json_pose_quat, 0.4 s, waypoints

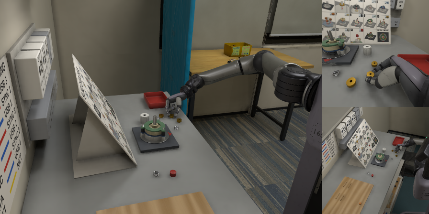R 243 -560 12, 48 53 -70, 74 -67 0, 6, tips 16 25 105, 13 50 106, 5 38 53, -8 36 47. Base. Camera 872 263 546, -51 -74 -43, -83 56 4
{"arm": {"position": [0.243, -0.560, 0.012], "rotation": [0.158, -0.842, -0.375, -0.355], "gripper": 0.006, "thumb": [0.016, 0.025, 0.105], "index": [0.013, 0.050, 0.106], "middle": [0.005, 0.038, 0.053], "ring": [-0.008, 0.036, 0.047]}, "base": [0.000, 0.000, 0.000]}

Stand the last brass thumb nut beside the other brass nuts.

{"arm": {"position": [0.242, -0.560, 0.011], "rotation": [0.159, -0.840, -0.379, -0.355], "thumb": [0.016, 0.024, 0.105]}}
